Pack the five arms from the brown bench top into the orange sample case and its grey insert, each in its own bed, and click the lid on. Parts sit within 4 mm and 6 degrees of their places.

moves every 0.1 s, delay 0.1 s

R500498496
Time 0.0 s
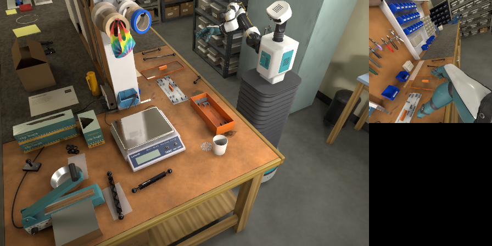C544 R530708683427552455449503586096t515488623i521606624m504606625r487607622l472604602e598683756

R501496496
R501490496e503487499
R501482497e508471498
R501474496e513457495
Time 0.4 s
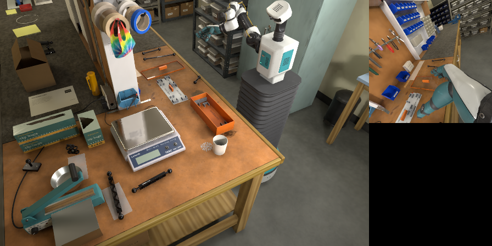C544 R530704683427552455449503586096t515488623i521606624m504606625r487607622l472604602e601677756

R502471495e517450492
R501471495e513456493
R500475496e504468497
R499477496e501473499
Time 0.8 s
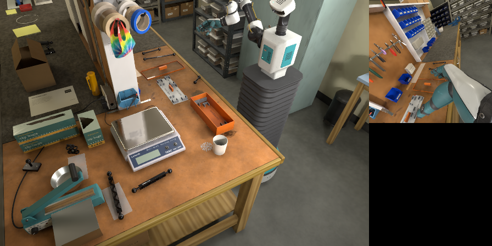C544 R530692683427552455449503586096t515488623i521606624m504606625r487607622l472604602e607658753

R499478496e500474499
R499478496e499476499
R500478496e498477500
R500477496e498477500
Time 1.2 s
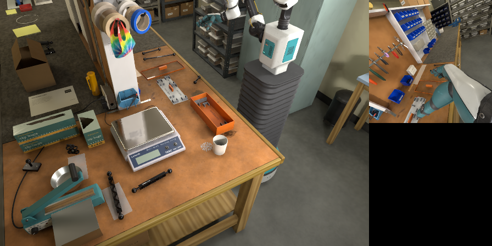C544 R530684683427552455449503586096t515488623i521606624m504606625r487607622l472604602e609646751

R500478496e497478500
R499480496e495481502
R499485496e491488504
R500491496e491496504
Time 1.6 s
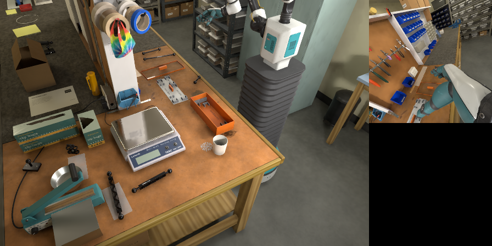C544 R530677683427552455449503586096t515488623i521606624m504606625r487607622l472604602e608636751

R500497496e494503503
hold
hold
hold
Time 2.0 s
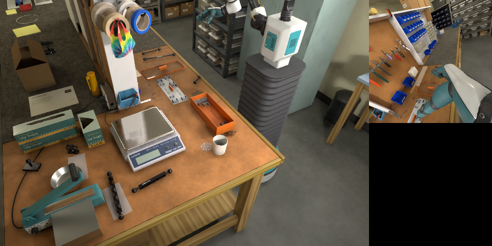C544 R530677683427552455449503586096t515488623i521606624m504606625r487607622l472604602e607635751

hold
hold
Ri498500500m500487500r500495501
Ri496500500m500461491r500472499l501485506
Ri495500500m501444468r501440477l505454502
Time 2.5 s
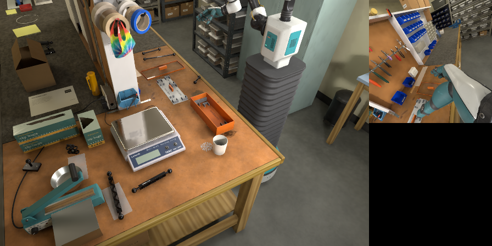C544 R530676683427552455449503586096t515488623i520606624m504598625r487603622l472604602e608635751

Rm502454454r502441452l507437478
Ri498500500m502477460r505466447l506453454
Rm501494479r503492468l504481457
Rr500500492l500500479
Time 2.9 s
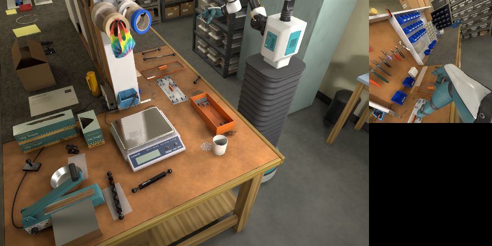C544 R530676683427552455449503586071t515488623i516604624m506544578r490539572l478537573e608635751

Rr500500498l501500496
Rr499501498l501500498 B500499500
B499496501
B498491502
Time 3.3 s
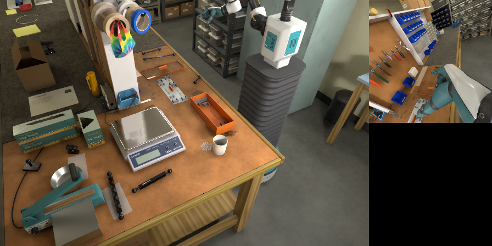C544 R530676683427552455449503586072t515488623i516605624m506544575r490540567l479538561e607635752

B497486504
B495481505
B494476506
B493471507
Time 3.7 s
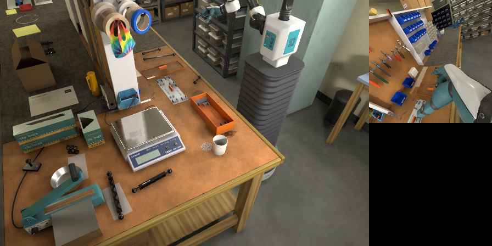C544 R527676687428552454448503585072t515488623i516605624m506544575r490540566l479539560e603636759

B493468508
B492464510
B491461510
B490459511
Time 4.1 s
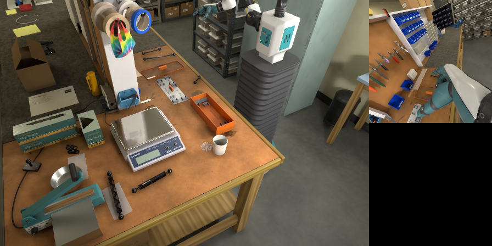C544 R522676698429552452446503584072t515488623i516606624m506544575r490540566l479539560e596636772

B490458511
B491458511
B490457511
B490458511
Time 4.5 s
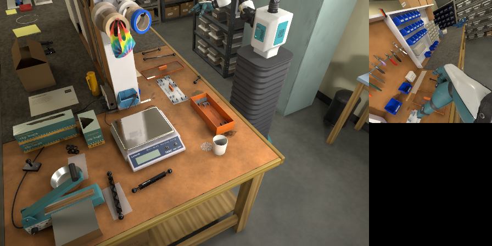C544 R515676712431552450443503582072t515488623i516606624m506544575r490540566l479539560e587635787

B490458511
B491461510
B492463509
B493467508
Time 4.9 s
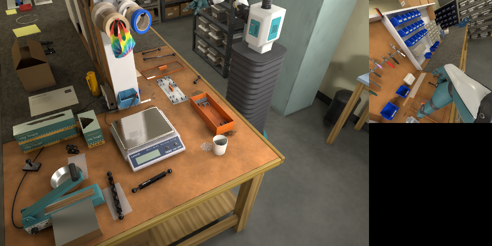C544 R508676725432552448440503580072t515488623i516606624m506544575r490540566l479539560e578635802

B493470507
B494475507
B495480506
B496484504
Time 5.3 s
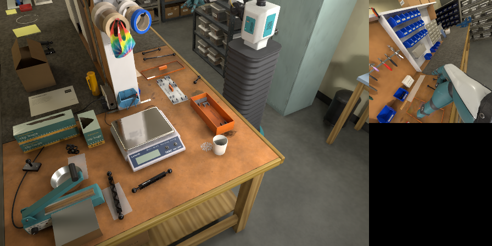C544 R503676734433552446439503579072t515488623i516606624m506544575r490540566l479539560e572634811

B497489502
hold
hold
hold
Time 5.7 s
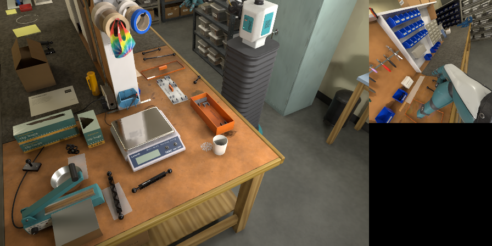C544 R501676737434552446438503578072t515488623i516606624m506544575r490540566l479539560e571634813

hold
R499499495499500500500
R499500496498500499500
R499501495496500498500
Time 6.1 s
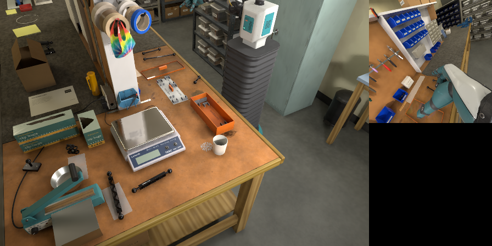C544 R502676735434551446438503578072t515488623i516606624m506544575r490540566l479539560e570635814

R500502492495499497500
R500502489493499496500
R500502487491499494500
R500503485489499493500
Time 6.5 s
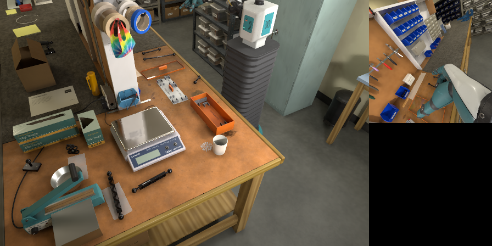C544 R501677733437550441438513577072t515488623i516606624m506544575r490540566l479539560e567640815

R500503484488499493500
R500503482486499492500
R500503481484499490500
R500503479482499489500
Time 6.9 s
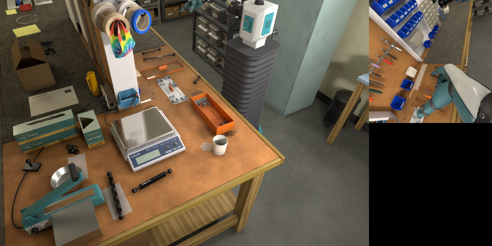C544 R501679728443544431439534572072t515488623i516606624m506544575r490540566l479539560e562645816

R500502477481498488500
R500501476480498487500
R501499474478498485500
R501498474477499484500
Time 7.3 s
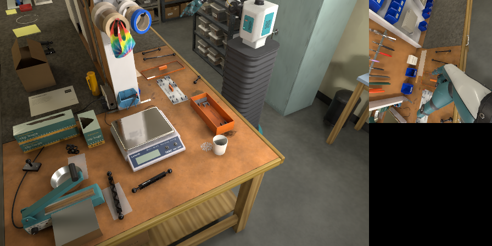C544 R502680720451533419447562557072t515488623i516606624m506544575r490540566l479539560e554657817

R502496472476499483500
R502494472475499481500
R501492472474498480500
R500490472472498479500
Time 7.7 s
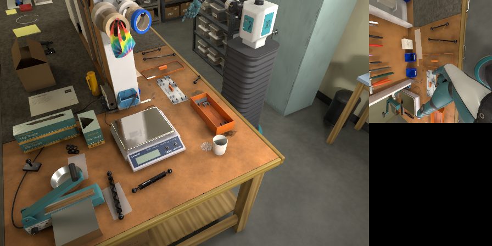C544 R503678710458514410466589530072t515488623i515606624m506544575r490540566l479539560e548669816

R498488473472498478500
R497485474472498476500
R496483475471498474500
R495482476470498472500
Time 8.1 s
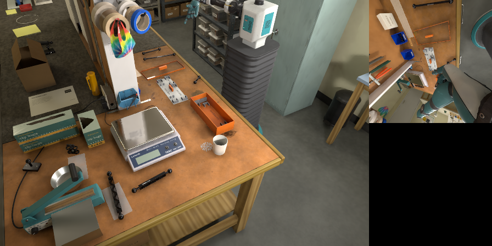C544 R502673700461491408498600491072t515488623i515606624m506544575r490540566l479539560e539690809

R493482479471498471500
R490482481471497470500
R488483483471497470500
R485484485471496468500
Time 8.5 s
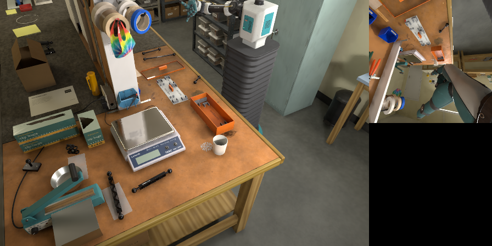C544 R498666693456471415538580453072t515488623i515606624m506544575r490540566l479539560e534707798

R482486488471495467500
R480489489472495466500
R478493490473494465500
R476497490473493464500
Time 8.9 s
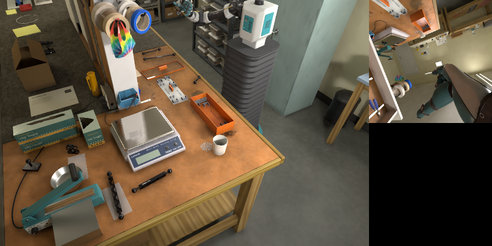C544 R490661689445463425569529434072t515488623i515606624m506544575r490540566l479539560e533723783

R473500491473493464500
R466499493470495464500
R453495502468502467500
R442492513470511473500
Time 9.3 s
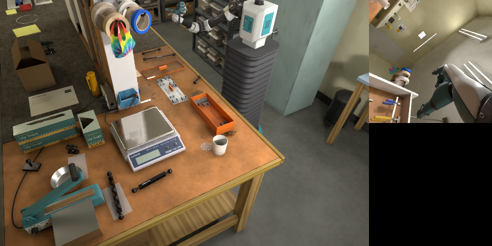C544 R476661687432466435573464442072t515488623i515606624m506544575r490540566l479539560e536735766

R438493523477519479500
R440498528484523483500
R443506529489524483500
R447514527493523482500
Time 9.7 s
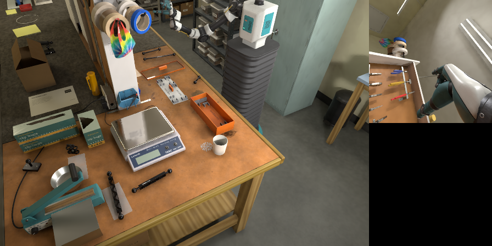C544 R449661697410474464542429444072t515488623i515606624m506544575r490540566l479539560e536737757

R452523523497521480500
R457529518500518478500
R462534514501515477500
R470536508503511477500
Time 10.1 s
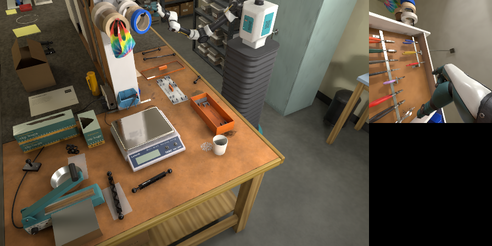C544 R428674707400502490504419442072t515488623i515606624m506544575r490540566l479539560e535736751

R476539504505508476500
R482542499505505476500
R488542495506503477500
R493542490506500478500
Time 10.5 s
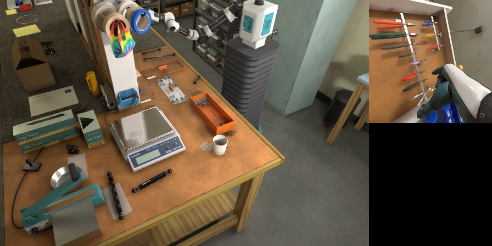C544 R418695708408539501469428438072t515488623i515606624m506544575r490540566l479539560e533734746

R499539487506497479500
R503536485506495480500
R507533483507494481500
R510530482506493482500
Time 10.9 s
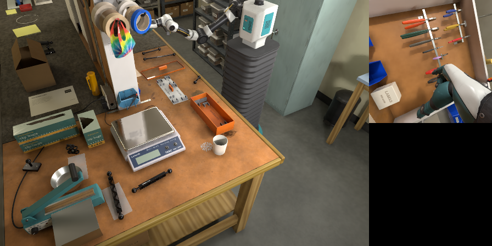C544 R418711703421561501455443431072t515488623i515606624m506544575r490540566l479539560e532732741

R512526483506492484500
R514523484505492486500
R515520484505491488500
R515517485504491489500
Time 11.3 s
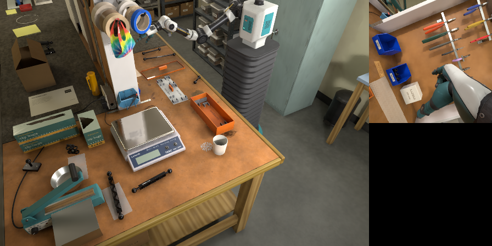C544 R423723696436577499453459422072t515488623i515606624m506544575r490540566l479539560e532730738

R514513487504492490500
R513511489503493492500
R512508490502494493500
R511506492502495495500
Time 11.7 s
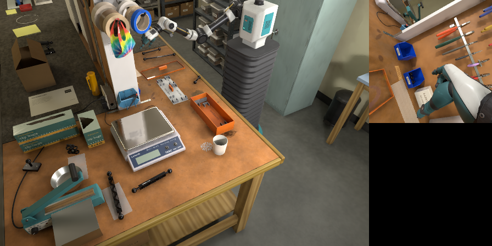C544 R428730690447584496457469415072t515488623i515606624m506544575r490540566l479539560e531729736

R509504493502495496500
R507503495
R504500498500498498500
R503499499
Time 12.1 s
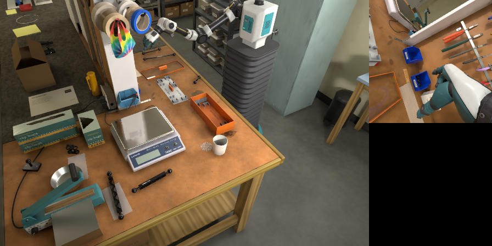C544 R431732688451587495461473412072t515488623i515606624m506544575r490540566l479539560e531728735

hold
hold
hold
R502497500
R503496500
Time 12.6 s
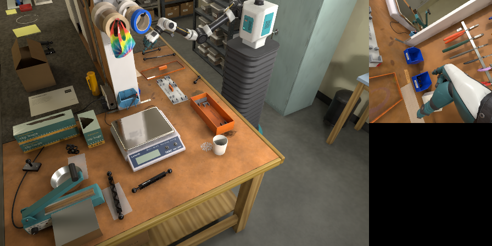C544 R432732688452587495461473412072t515488623i515606624m506544575r490540566l479539560e531728735

R503496500
hold
hold
R507506518503494500500t500506502i500494502
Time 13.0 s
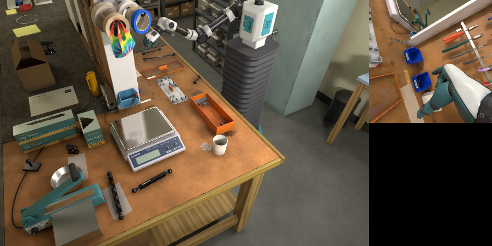C544 R432732688452587495461473412072t515488623i515606624m506544575r490540566l479539560e531728735

R512514536506487500500t500512501i500489501
R514518547507483500500i500488501
R514518547506483500500t500511500i500489500
R515518546506483499500t500511500i500488500
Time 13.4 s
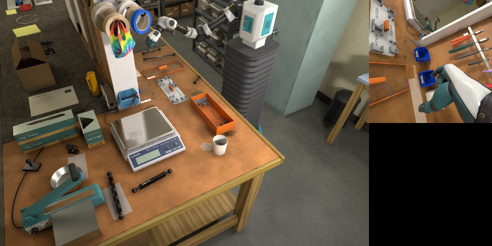C544 R436739704453588493479481404052t515501624i516592625m506544575r490540566l479539560e531731754

R515518545506483499500t500512500i500488500
R515518544506483499500t500512500i500489500
R515518545507483499500t500511500i500488500
R514518545507483499500t500510500i500489500
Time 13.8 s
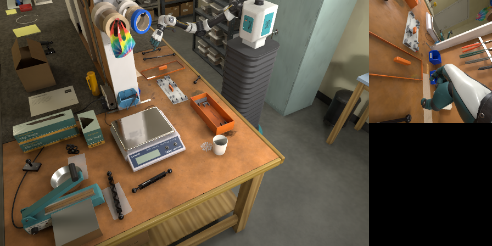C544 R442747722456589490503490401031t515515625i516577626m506544575r490540566l479539560e533728773

R514518546507483499500t500509500i500495500
R514518545506483499500t500498500
R513516541506484499500t500503499i500493499m500500498r500500498l500501498
R509510527504490500500t500503500i499498500m500500499r500500499l500500499
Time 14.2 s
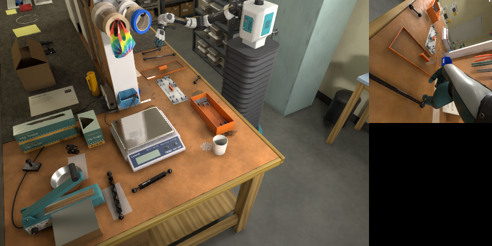C544 R447755741459590488526499403023t515519624i516571625m506544574r490540566l479539560e534722785

R505503509t500505499i500497499l500500499
Rt500502500i500502500m500500501r500500501l500500501
R502498498500500499500i500501500
hold
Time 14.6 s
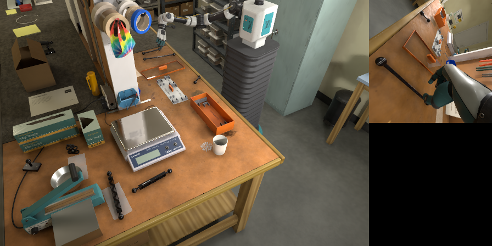C544 R448756743459591488529500404017t515524624i516569625m506543574r490540566l478539560e535722787

hold
R501510499500499500500
R501523498
R502532497
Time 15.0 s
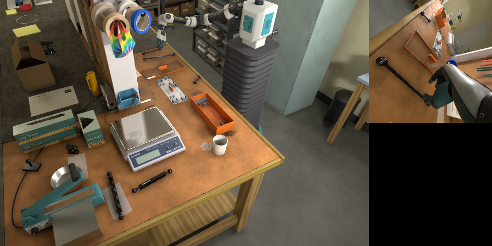C544 R448761743460591487530500405018t515524624i515570625m506543574r490540566l478539560e535724785

R502532498
R502527499
R501520500
R502514500
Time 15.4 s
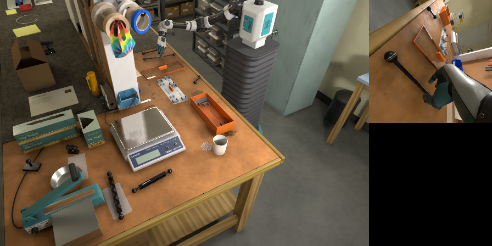C544 R448773742460591487530500405018t515524624i515570625m506543574r490540566l478539560e536727782

R502510499
R502505500
hold
hold
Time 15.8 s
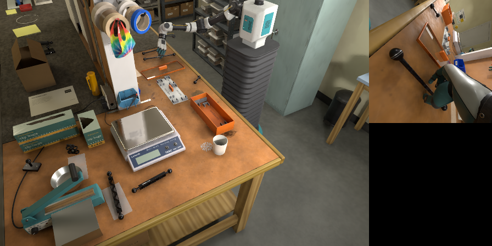C544 R448776742460591487530500405018t515524624i515570625m506543574r490540566l478539560e536728781

R502498500
hold
R502498499t500504500i500496500
hold
Rt500504500i500496500
R502499499t500504500i500496500
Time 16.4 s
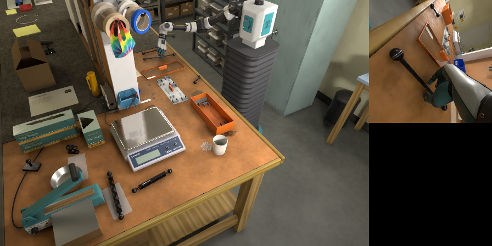C544 R448776742460591488530500405012t515527624i516566625m506543574r490540566l478539560e536729781

Ri500496500
Rt500503500i500496500
Rt500503500i500495500
Rt499503500i500495500
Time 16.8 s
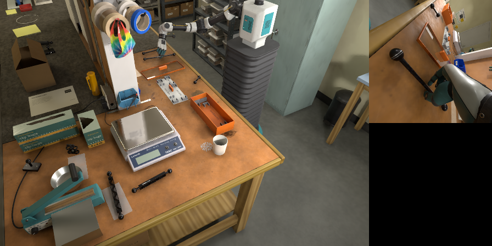C544 R448777742460591487530500405006t516531624i516561625m506543574r490540566l478539560e536729780

Rt499504500i500495500
Rt500504500i501495500
Rt500504500i501495500
Rt501500500i500498500
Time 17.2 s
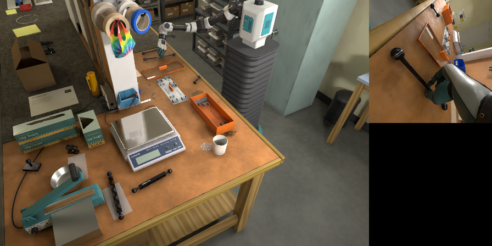C544 R448777742460591487530500405001t515534624i516557626m506543574r490540566l478539560e536729780

Rt501504499i501495498m500500499r500500499l501500499
Rt501505498i501494497m500500497r500500497l501500497
Rt500508498i501493498
R501495499m500500497r500500497
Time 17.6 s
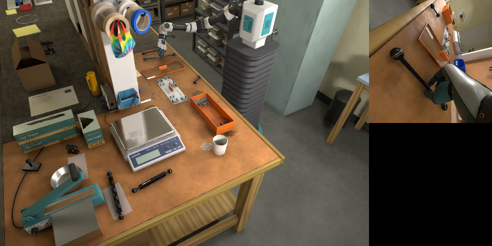C544 R448777742460591488530500405000t515535624i516555625m506544572r490540564l479539558e536729780

R501483499m500500497r500500497l500500498
R502469500m500500497l500500498
R502458499500503501500m500500497r500501497l500500498
R502455498500506500500
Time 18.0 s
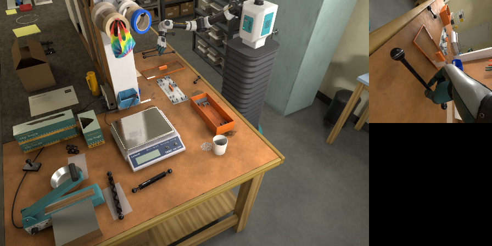C544 R448767742460591488529500404000t515535624i516556626m506544568r490540561l479539555e536726784

R501463496501511499500m500500498l500501498
R500475494501516499500
R499485493501518499500
R499488493501518499500
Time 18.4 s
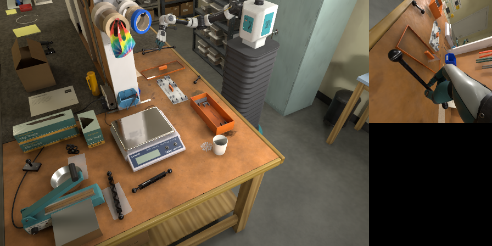C544 R448756741459591498509502400000t515535624i516555626m506544567r490541559l478540554e537724788

R499489493501518500500
R499489493501518500500
R500489494501518499500
R500488493501519499500
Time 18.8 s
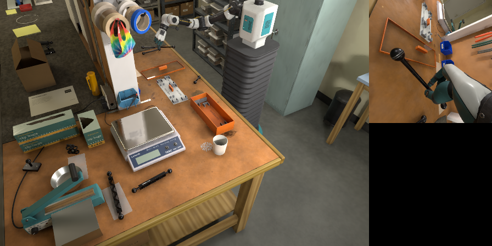C544 R447752738461592509484503401000t515535624i516555626m506544566r490541559l478540553e538727786

R499489493502519499500
R499489493502518500500
R499489493502518500500
R499489493501518499500
